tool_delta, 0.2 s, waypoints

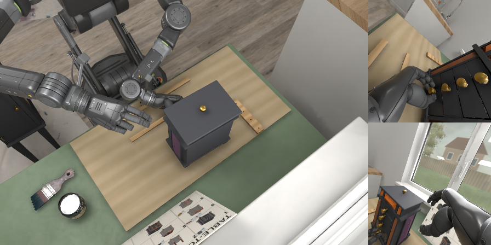R -118 799 389, 61 79 2, 71 -53 -47, 60, tips 15 9 125, 24 84 125, 7 84 126, -10 40 66, -22 39 59. L 19 1038 504, 60 19 -77, -70 -35 -63, 15, tips 15 -31 125, 24 -60 125, 6 -61 126, -11 -43 56, -22 -42 51. Base. Camera 1887, 1 90 43, 100 -1 0

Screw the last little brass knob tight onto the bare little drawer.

R501500501500500500501t500500500i500500500m500500500r500500500l500500500 L500498501492492448504t500501500i500497500m500498500r500500500l501500500 B500500500
